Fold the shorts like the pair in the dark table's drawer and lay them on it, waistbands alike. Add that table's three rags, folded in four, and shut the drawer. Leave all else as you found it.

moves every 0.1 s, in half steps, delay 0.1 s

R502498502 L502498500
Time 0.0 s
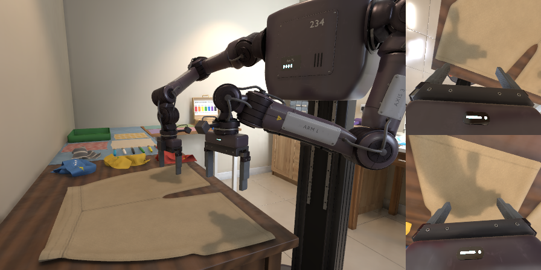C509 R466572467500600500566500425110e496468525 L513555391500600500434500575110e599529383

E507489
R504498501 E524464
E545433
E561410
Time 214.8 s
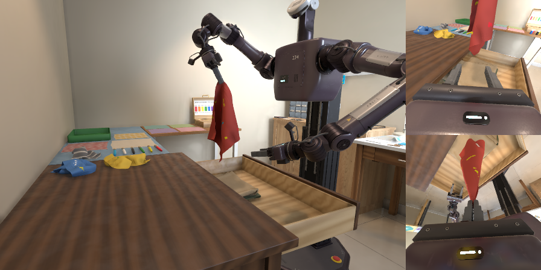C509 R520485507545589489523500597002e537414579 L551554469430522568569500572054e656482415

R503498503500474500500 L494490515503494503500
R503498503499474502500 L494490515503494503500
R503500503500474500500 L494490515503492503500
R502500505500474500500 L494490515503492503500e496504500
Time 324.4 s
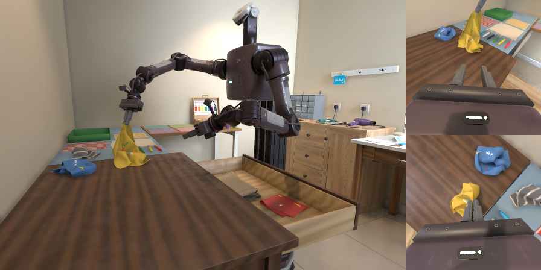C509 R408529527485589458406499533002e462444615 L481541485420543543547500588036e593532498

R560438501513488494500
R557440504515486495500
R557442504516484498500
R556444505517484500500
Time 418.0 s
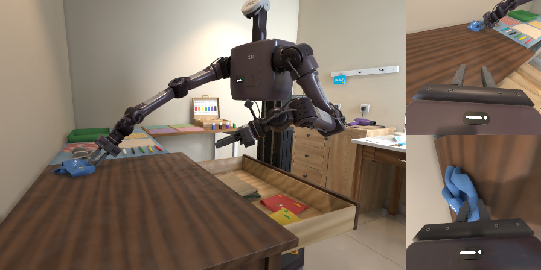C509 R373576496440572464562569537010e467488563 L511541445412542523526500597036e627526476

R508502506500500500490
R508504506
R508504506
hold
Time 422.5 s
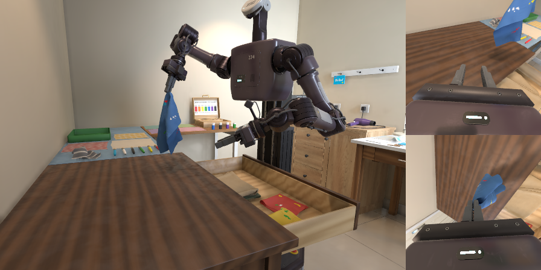C509 R459496503471590468561543567002e466425597 L511541445412542523526500597036e627526476

hold
R502500501
hold
hold
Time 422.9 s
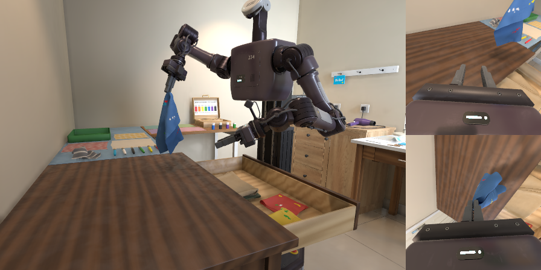C509 R459496503471590468561543567002e466426597 L511541445412542523526500597036e627526476

hold
hold
hold
hold
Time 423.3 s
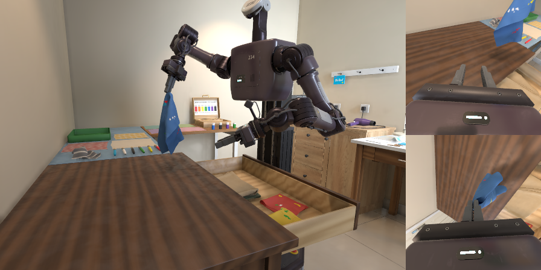C509 R459496503471590468561543567002e465426597 L511541445412542523526500597036e627526476

hold
hold
hold
hold
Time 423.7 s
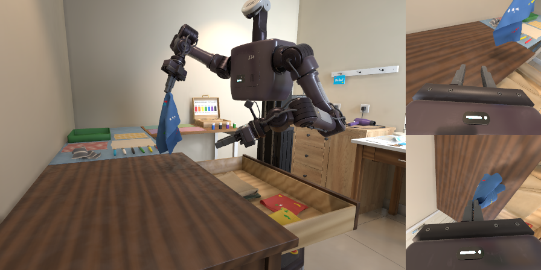C509 R459496503471590468561543567002e465426597 L511541445412542523526500597036e627526476

hold
hold
hold
hold
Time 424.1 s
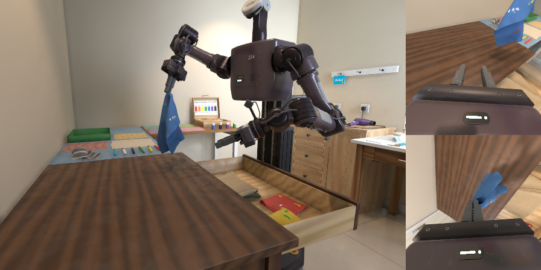C509 R459496503471590468561543567002e465426597 L511541445412542523526500597036e627526476

hold
hold
hold
hold
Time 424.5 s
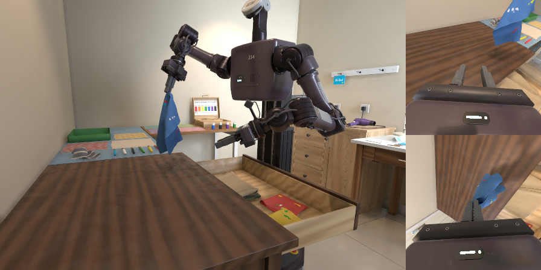C509 R459496503471590468561543567002e465426597 L511541445412542523526500597036e627526476

hold
hold
hold
hold
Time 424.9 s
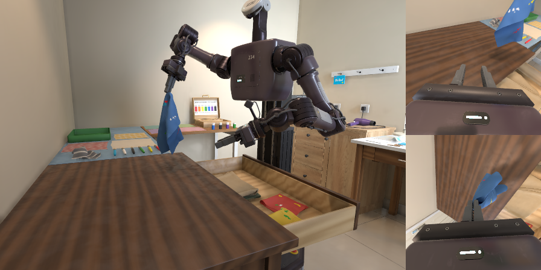C509 R459496503471590468561543567002e465426597 L511541445412542523526500597036e627526476

hold
hold
hold
hold
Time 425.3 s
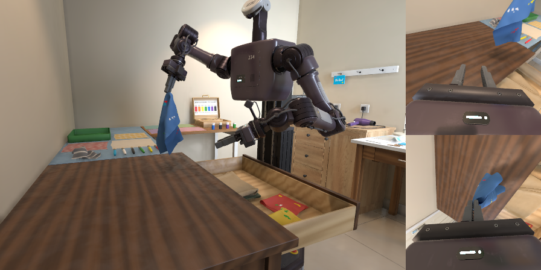C509 R459496503471590468561543567002e465426597 L511541445412542523526500597036e627526476

hold
hold
hold
hold
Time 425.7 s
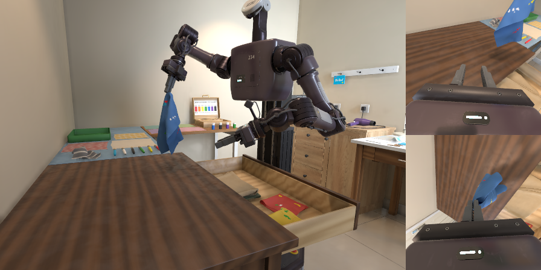C509 R459496503471590468561543567002e465426597 L511541445412542523526500597036e627526476

hold
hold
hold
hold
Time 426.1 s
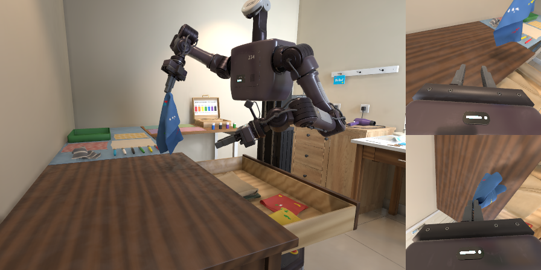C509 R459496503471590468561543567002e465426597 L511541445412542523526500597036e627526476

hold
hold
hold
hold
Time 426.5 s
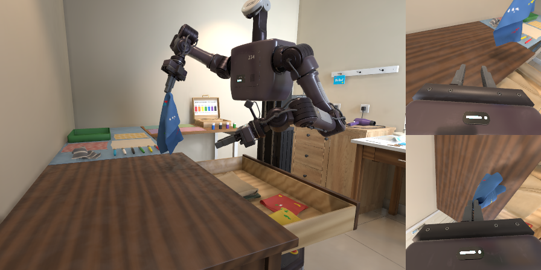C509 R459496503471590468561543567002e465426597 L511541445412542523526500597036e627526476

hold
hold
hold
hold
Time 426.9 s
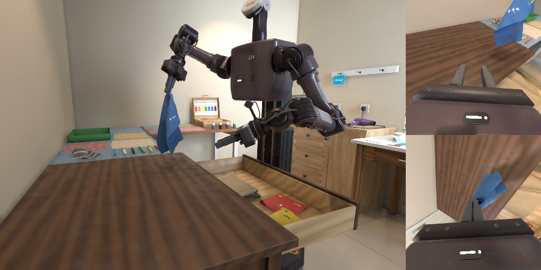C509 R459496503471590468561543567002e465426597 L511541445412542523526500597036e627526476

hold
hold
hold
hold
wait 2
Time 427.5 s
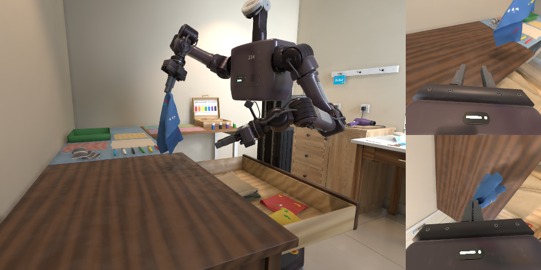C509 R459496503471590468561543567002e465426597 L511541445412542523526500597036e627526476

hold
hold
hold
R500496500500494500500 L498496506500500503500
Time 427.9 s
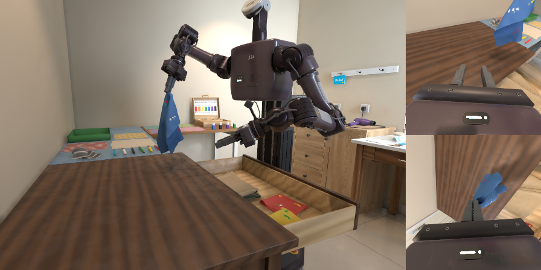C509 R459496503471590468561543567002e465426597 L511541445412542523526500597036e627526476

R502490497500488500500e506490502 L495494511503500507500
R503486495500484500500e511480505 L492494519502500511500
R505482493500480500500e508486506 L489494522502500514500
R505480493500478500500 L488490524504500515500
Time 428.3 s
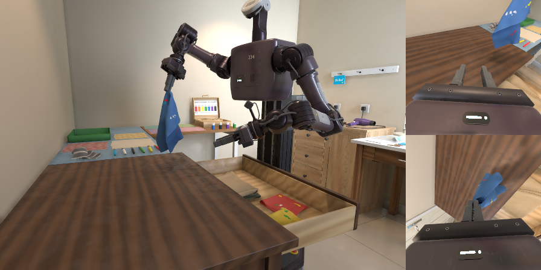C509 R460493501475591466552542574002e467423598 L509540448409535524526500597036e626527480

R506480492500476500500 L488490524506500516500
R506480492500474500500 L487490525505502518500
R504478491500474500500 L489490526505502518500
R504478491500474500500 L489490526505500518500
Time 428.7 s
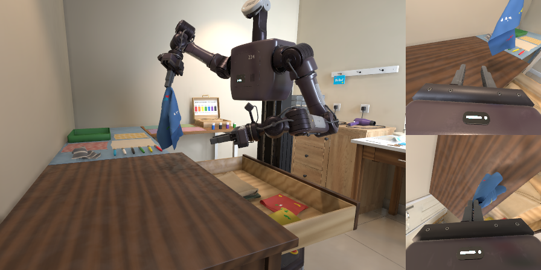C509 R460488499483591461535542584002e467423600 L506538454406520526527500596036e625528486

R506478492500474500500 L488490524505500518500
R506478492500474500500 L488490524506500516500
R506480492500474500500 L488490524506500516500
R506480492500476500500 L489490526505500518500
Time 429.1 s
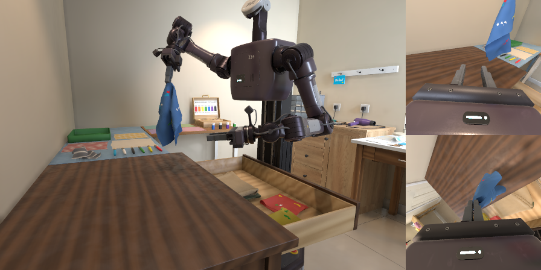C509 R461484497491591459520542589002e468423600 L503536458404508527527499596036e623530492

R507478493500476500500 L490490525505500518500
R507478493500474500500e505490496 L490490525506500516500
R506480492500474500500 L490490525506502516500
R506480492500474500500 L490490525503502517500
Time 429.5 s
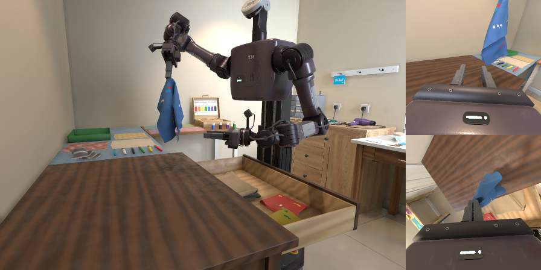C509 R462480495499591458502542591002e469421599 L501534464404495527527499596036e621531496

R506480492500474500500 L488490524505500518500
R506478492498476499500 L488490524505500518500
R506478492497476500500 L491490523505500518500
R506480495499474502500 L491490523506500516500
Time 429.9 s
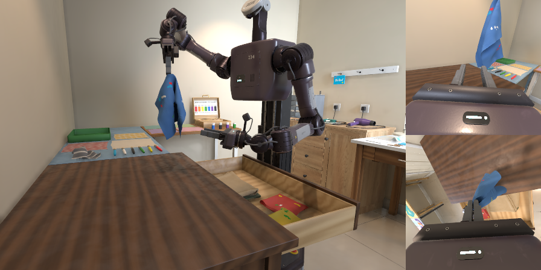C509 R463475493507590458485543589002e469419597 L498532469406481527528500596036e618531500

R506480495502474501500 L491490523506500516500
R506480492500474500500 L490490525505502518500
R506480492500474500500 L491492523503502517500
R507478493500476500500 L491490523504500515500
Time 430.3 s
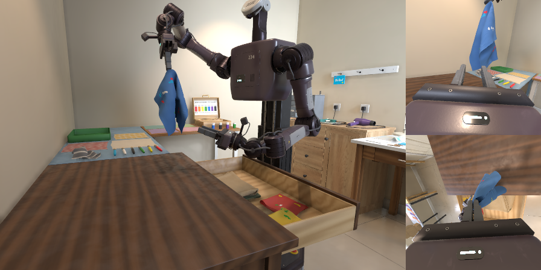C509 R464471491515591461467542584002e470417593 L495530474409468527528500596036e615532501

R507478493500476500500 L491490523506500516500
R506480495500474500500 L493490524505500518500
R506480495500474500500 L493490524505500518500
R506478492500474500500e518476471 L491490523506502516500
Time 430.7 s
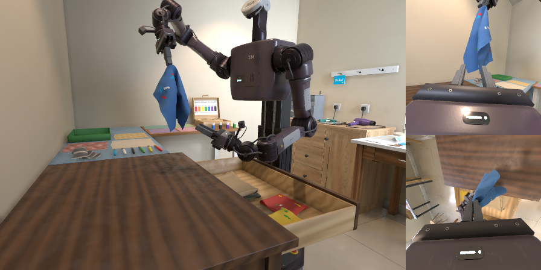C509 R465467489523591464451542576002e472413588 L493528479414455525528500596036e612533503

R506480492500474500500 L491490523506502516500e473504500
R506478495499476502500 L493492524505500518500
R506480495499476502500 L493492524505500518500
R506478495500474500500 L493490524505502518500
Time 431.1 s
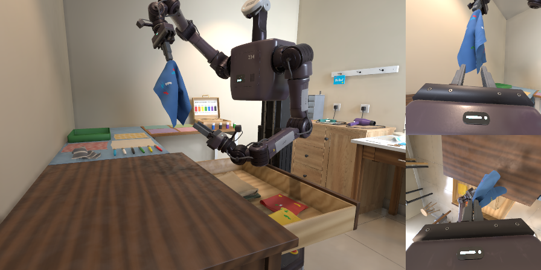C509 R465462488529591469437542565002e477408582 L491527484421443524529500596036e607533503

R506480495500474500500 L492490521504502515500
R506482495500476500500 L492492521504500515500
R506482495502480501500 L493492520504500515500
R505486496502484501500 L496494517502500511500
